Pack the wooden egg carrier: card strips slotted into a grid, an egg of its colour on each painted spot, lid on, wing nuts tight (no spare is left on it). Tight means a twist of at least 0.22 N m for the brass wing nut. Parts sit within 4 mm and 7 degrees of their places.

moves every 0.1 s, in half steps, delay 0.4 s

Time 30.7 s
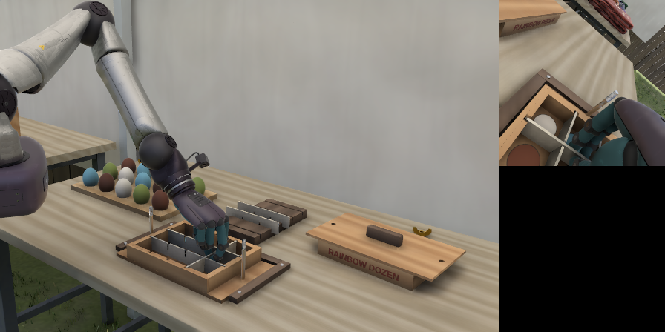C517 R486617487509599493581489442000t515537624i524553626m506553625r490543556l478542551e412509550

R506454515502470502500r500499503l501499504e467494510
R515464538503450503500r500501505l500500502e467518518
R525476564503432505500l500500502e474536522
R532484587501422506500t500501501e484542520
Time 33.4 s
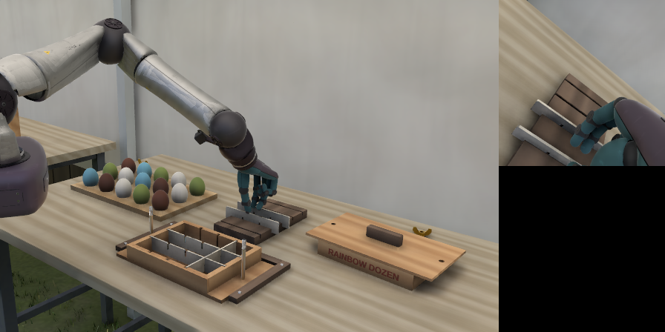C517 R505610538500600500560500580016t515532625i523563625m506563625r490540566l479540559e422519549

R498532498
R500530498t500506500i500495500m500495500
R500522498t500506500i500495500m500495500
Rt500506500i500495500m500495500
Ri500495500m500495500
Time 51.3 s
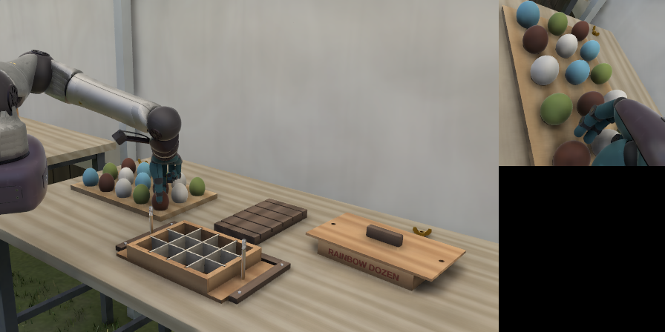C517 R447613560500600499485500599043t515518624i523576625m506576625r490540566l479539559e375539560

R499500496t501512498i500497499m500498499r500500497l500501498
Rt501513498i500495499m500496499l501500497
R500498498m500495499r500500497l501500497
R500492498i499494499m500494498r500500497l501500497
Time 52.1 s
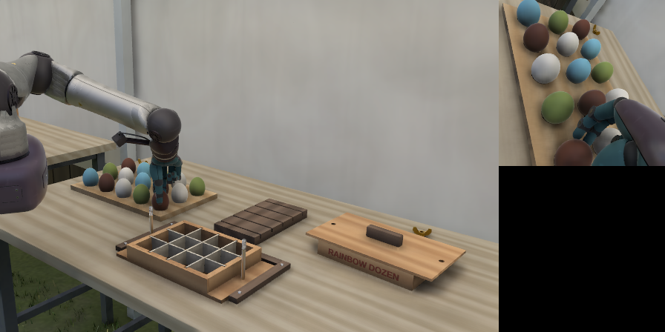C517 R447614560500600500485500599038t515520624i524573625m506573625r490540563l479539557e375539560

R547452391m500495499r500501498l500501498e610422495
R556468368501500504500e640410486
R562480357499500504500e661416469
R563486352499500504500r499501499l500501499e669422451
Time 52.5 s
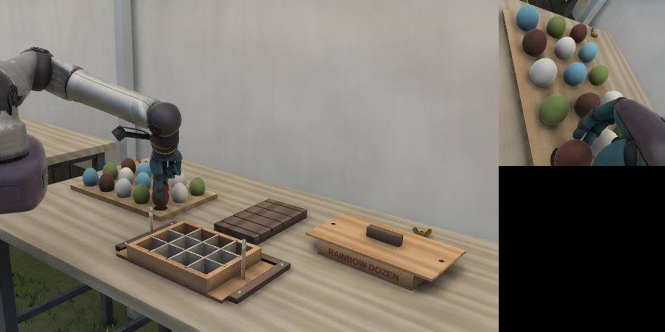C517 R447609558500600500485500599038t515520624i524572625m506573625r490540560l479539554e376536560

R562488350e664440438
R560490351498500502500e659448423
R560490351499500504500r500501499l500501499e653446406
R560488351e642452396
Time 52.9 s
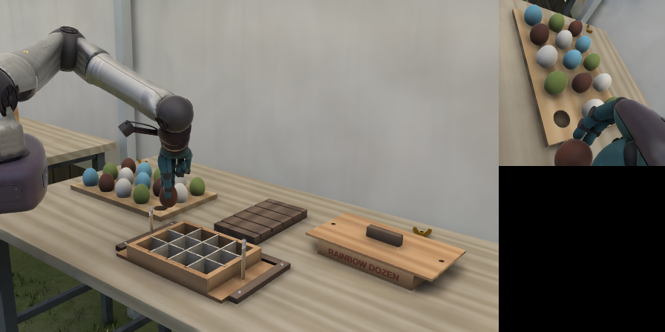C517 R456603538498600500486500599038t515520624i524572625m507573625r491540558l479540552e398523558

R562488350e632462386
R562490350498500502500r500502499e619468376
R561496353e608478373
R557504362498500502500e593482370
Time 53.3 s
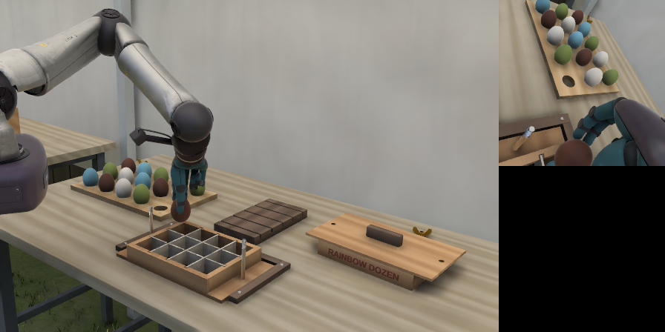C517 R466601516496600500486500599038t515520624i524572625m507573625r490541557l478541551e426512546

R543518394498500502500e571498396
R529526430e548514432
R514522464
hold
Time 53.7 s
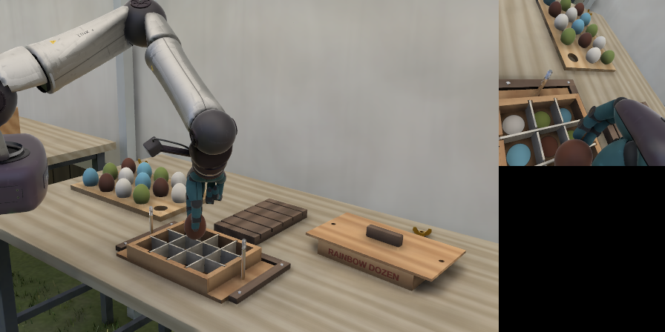C517 R478600488494600499486500599038t515520624i524572625m507573625r490543556l478542551e447506526

R499504496500500500500
hold
hold
hold
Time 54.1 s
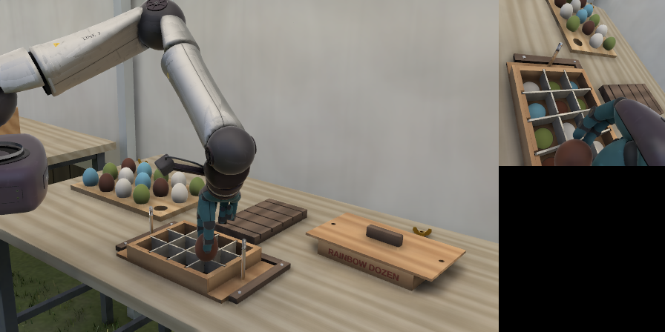C517 R484603474493600499486500599038t515520624i524572625m507573625r490543556l478542551e457507512

hold
hold
R498496500
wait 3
R500502500
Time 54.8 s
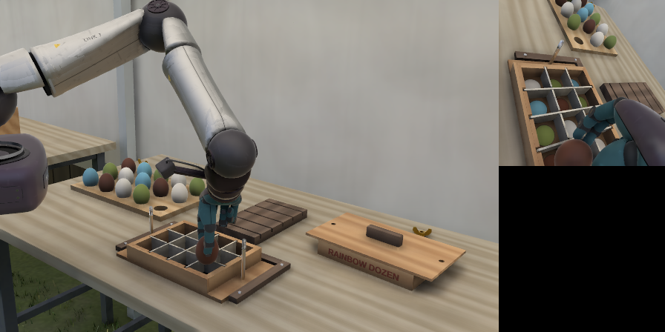C517 R484604473493600499486500599038t515520624i524572625m507573625r490543556l478542551e457508511

R500516498
R498532498
R498542498
R498542498
R498532498
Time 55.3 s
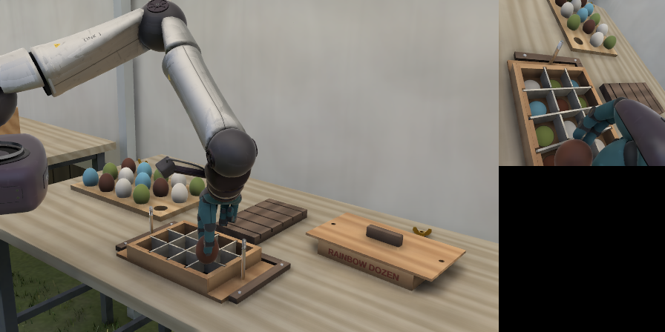C517 R484604473493600499486500599038t515520624i524572625m507573625r490543556l478542551e457508511

R498518498t501509499i499496500m500496499e506518501
Rt500503500i500499500m500499500
Rt500499500i500501500m500501500
R498498498t500497500i500503500m500503500
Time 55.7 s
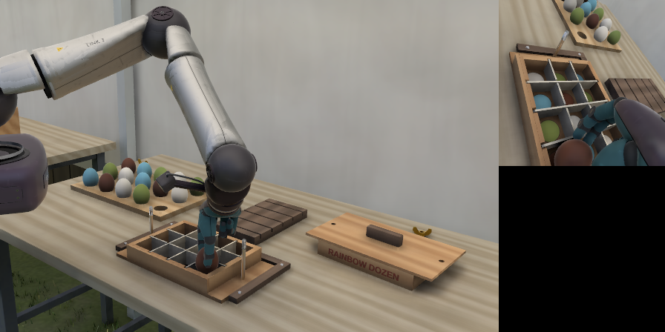C517 R484611473493600499486500599038t515520624i524572625m507573625r490543556l478542551e459511510

Rt500497500i500503500m500503500
hold
Ri500502500r500498504l500499503
Rr500499503
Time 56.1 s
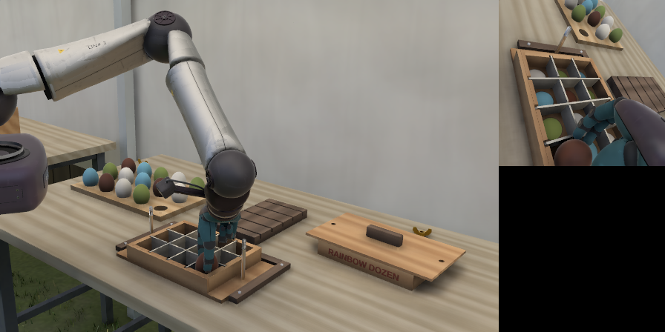C517 R484612473493600499486500599040t515519625i524574625m507574625r490543556l478542551e460513510

Rr500498507l501498506
R498486500r500499504l500499503
R498464500r500500504
R488442519500500498500r500500502l500500502
R473430551r500500502e447442547
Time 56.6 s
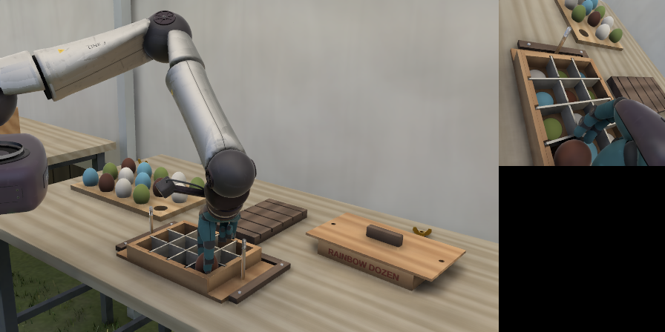C517 R484612473493600499486500599046t515516625i524577626m507577625r490542558l478541553e460513510

R452438587502500498500t500498500i500503500m500503500r500500502e426438570
R436458617502500498500r500500502l501500502e409442585
R427480631502500498500r500499501e399448587
R423494639r500499501e392454582
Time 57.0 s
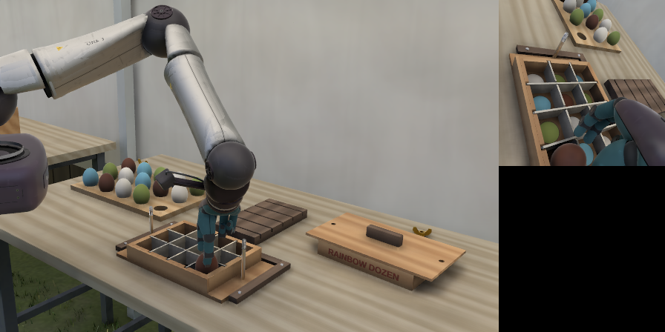C517 R484609474493600499486500599046t515516625i524577626m507577625r490541563l478540556e458509511

R421500639500500498500l500499501e386460575
R421502641502500498500e382462566
R423504641e378464559
R423504639502500498500e377466547
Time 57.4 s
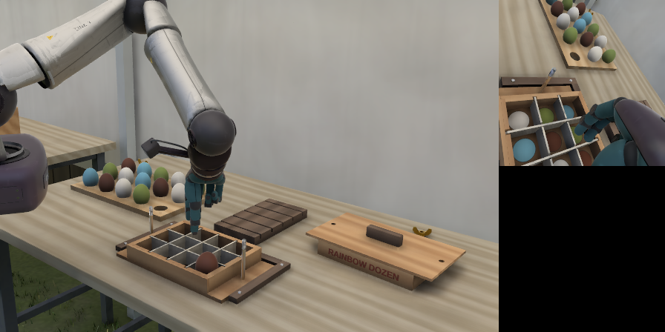C517 R474600492495600499486500599050t515515625i524580626m507579625r490541566l479540559e444499524

R423504639502500498500e375470539
R421502639e377472526
R423502639501500496500e379476519
R423502639e385478510
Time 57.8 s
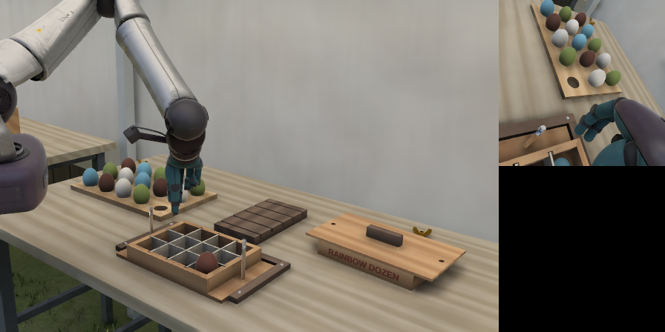C517 R463600513496600499486500599051t515514625i524580626m507580625r490540566l479539560e424492536

R423504639e393484506
R424506636502500498500e402492504
R433512618e421502506
R449520590502500498500
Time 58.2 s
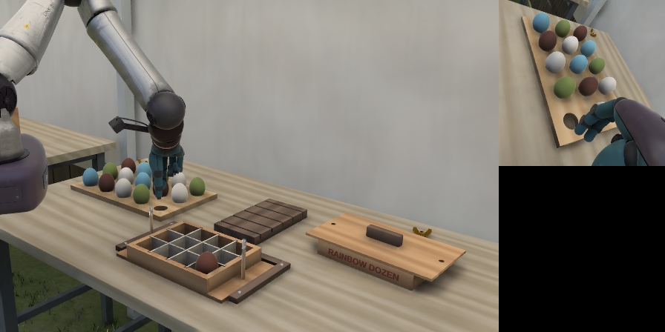C517 R449601540498600499486500599051t515514625i524580626m507580625r490540566l479539560e403487542

R467522555502500498500
R483514526
hold
hold
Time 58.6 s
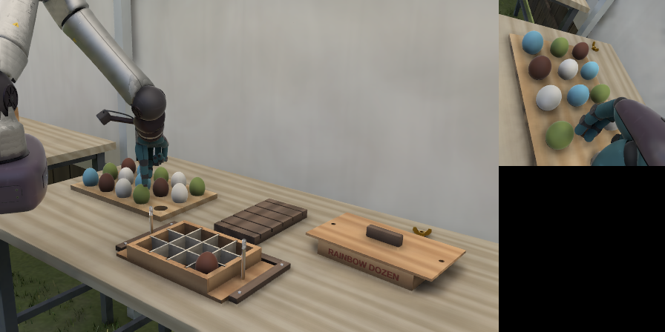C517 R436602563499600499486501599051t515514625i524580626m507580625r490540566l479539560e386486543

hold
hold
hold
R499498496
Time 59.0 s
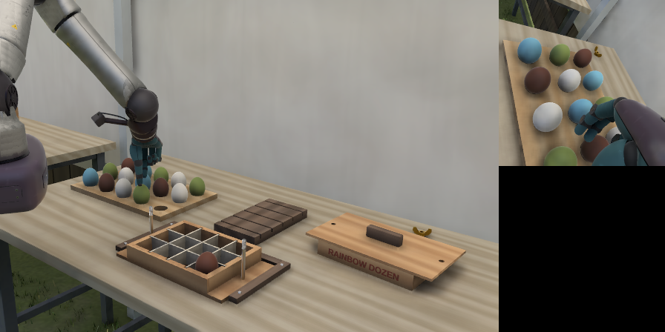C517 R432605570500600499486501599051t515514625i524580626m507580625r490540566l479539560e382487544

R501498496
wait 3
R499516496
R499532496
R500544498
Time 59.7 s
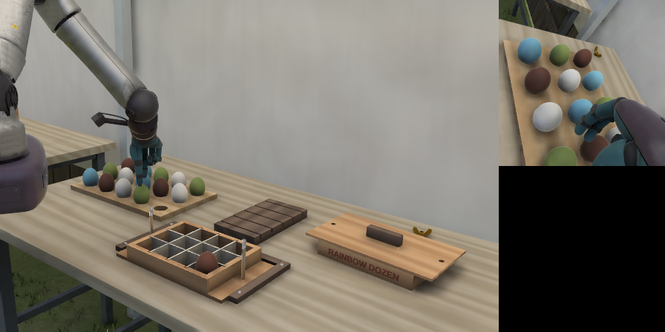C517 R433605570500600500486500599051t515514625i524580626m507580625r490540566l479539560e382487544

R500544498t500505500i500495500m500495500
R500532498
Rt500505500i500495500m500495500
R500506498t500504500i500495500m500495500
Rt500499500i500495500m500495500
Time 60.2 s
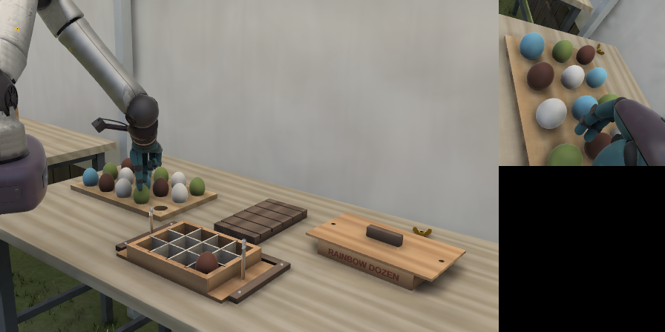C517 R433609570500600500486500599051t515514625i524580626m507580625r490540566l479539560e384491546

Ri500494500m500498500
Rt500504499i500499499
Rt500510498i500498499m500498499r500500498l500501498
Rt501514498i499497499m500496499r500500497l501500497
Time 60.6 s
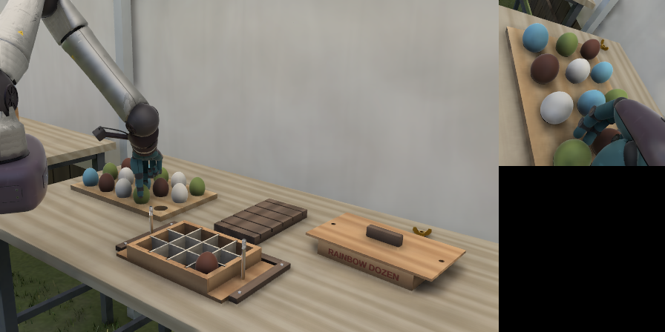C517 R433614570500600500486500599041t515519625i524574626m507574625r490540566l479539560e385494548

R499498496i499495499m500495498l501501497
R500496498i499494499m499494498r500500497l501501497
R500488498r500500497e491496498
R500472498r500500497l500500498
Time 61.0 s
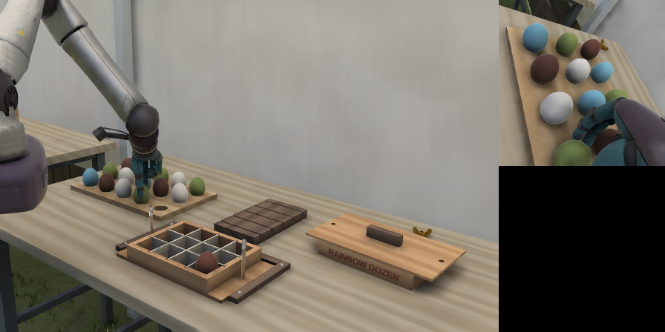C517 R433614570500600500486500599039t515519624i524572625m507573625r490540566l479539559e385494548

R505448485r500500497l500500498
R514424464
R530414432500500502500r500501497l500501498e514438456
R545422400501500504500e534448459
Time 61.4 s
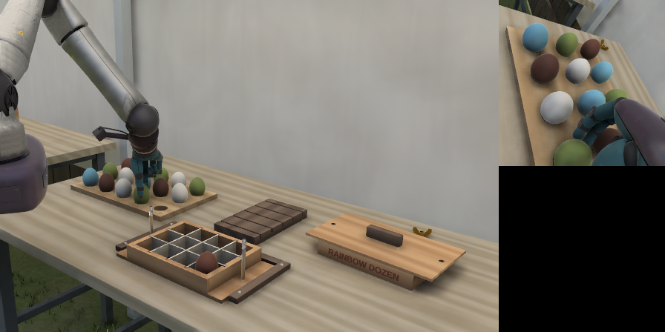C517 R433613570500600500486500599038t515520624i524572625m506573625r490540562l479540556e385494548

R557440374e556466469
R563460361499500504500t500512498r499501498l500501498e577482476
R566474356e590496481
R565482354e601506483
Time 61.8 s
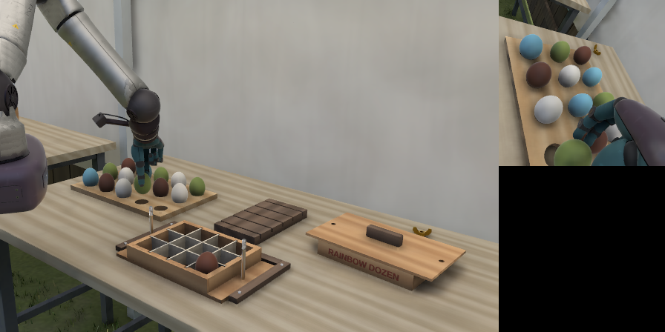C517 R435603565500600500486500599038t515520624i524572625m506572625r490540559l479540553e385486543

R565484352498500502500r500502499e607514482
R565486352499500504500e615518476
R567486353e620522467
R567486353e620526458
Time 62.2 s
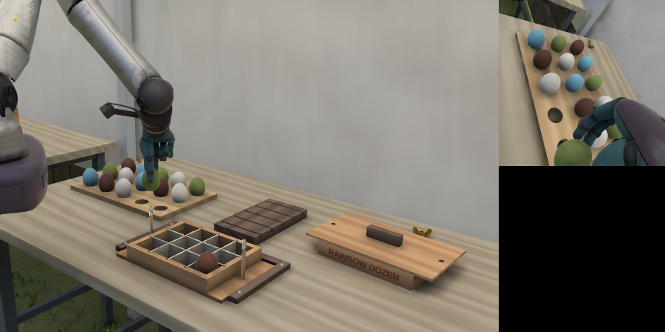C517 R445594544498600500486500599038t515520624i524572625m506572625r490542556l478542551e396481538

R567490353498500502500e620532450
R565498352e620538442
R562518359499500504500e623550435
R558542368e622566431
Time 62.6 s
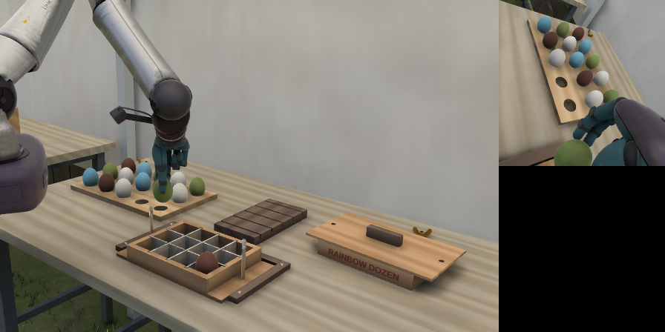C517 R456592519496600500486500599038t515520624i524572625m506573625r490543555l478542551e415484534

R544560396e604570441
R528568434498500502500
R513554466
R504532489
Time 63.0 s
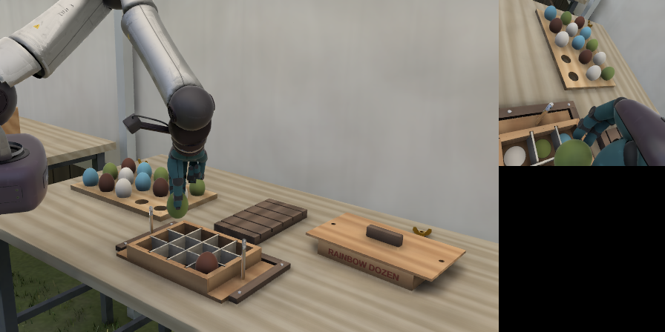C517 R467591498495600499486500599038t515520624i524572625m506573625r490543555l478542551e436490525

R499512496
hold
hold
hold
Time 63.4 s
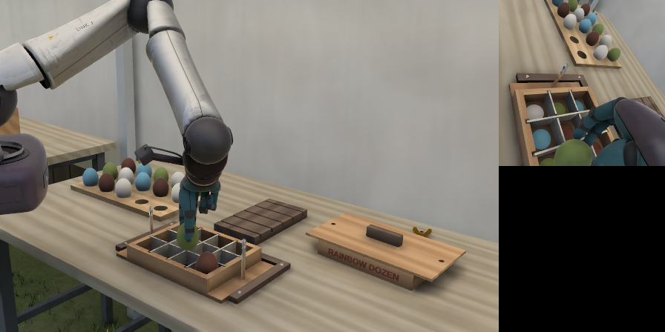C517 R474602481493600499485500599038t515520624i524572625m506573625r490543555l478542551e451500516

hold
R498516498
R498532498
R498544498e518534498
R498542498e518534498
R498532498e512526499
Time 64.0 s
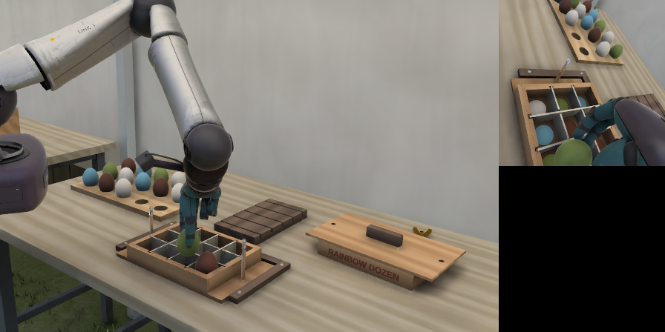C517 R474604481493600499486500599038t515520624i524572625m506573625r490543555l478542551e451501516

R500518498t501509499i499495499m501496499
Rt500503500i500498500m500498500
R500500498t500499500i500501500m500501500
Rt500497500i500503500m499503500
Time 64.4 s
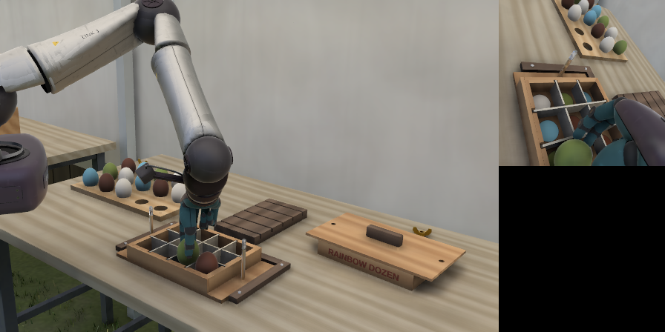C517 R474610481493600499485500599038t515520624i524572625m506573625r490543555l478542551e454506516

Rt500497500i500503500m500503500
hold
Ri500502500m500502500r500498502l500499502
Rm500501500r500499504l500499503
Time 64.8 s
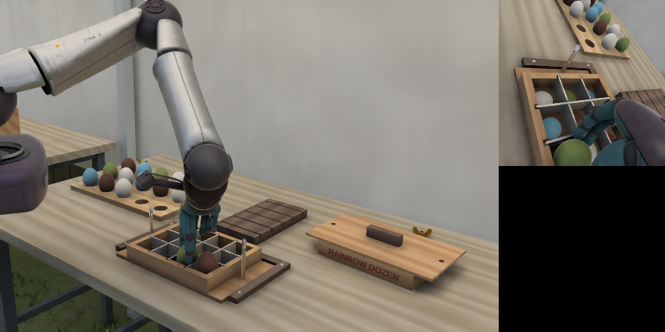C517 R474612481493600499486500599039t515519625i524573625m506573625r490543555l478542551e455507516

Rr500498507l501498506
Rl500499504
Rr500499503l500500503
R498498500r500500502l500500502
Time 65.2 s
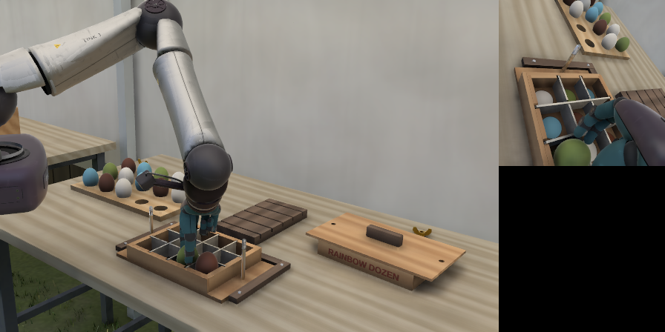C517 R474612481493600499486500599045t515516625i524576625m506577625r490542557l478541552e455507516

Rr500500502
Rr500500502
R498500498r500500502l500500501
hold
hold
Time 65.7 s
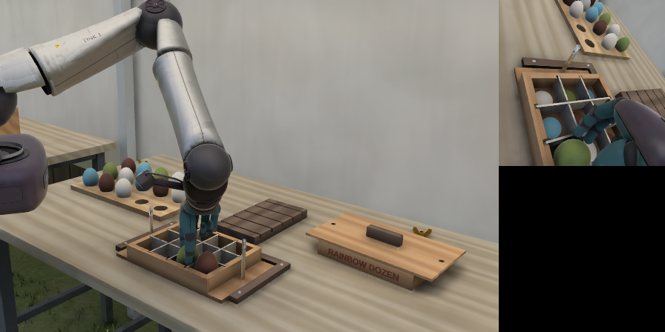C517 R474612481493600499486500599046t515516625i524577625m506577625r490541563l478540557e455507516

R498476500
R494452508l501499501
R484432537502500498500e451446530
R469430571t500498500i500503500m500503500e427436549
R455448607502500498500e405438567
R445468629e393444572
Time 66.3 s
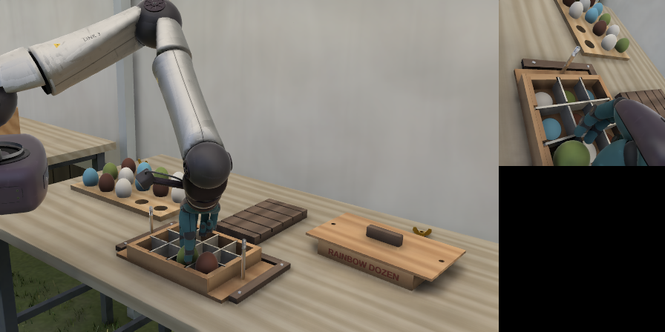C517 R474612481493600499486500599046t515516625i524577625m506577625r490541565l478540559e454507516

R440488641500500498500e387456571
R439496645e385462563
R439502647502500498500e385466555
R439502647e385470545
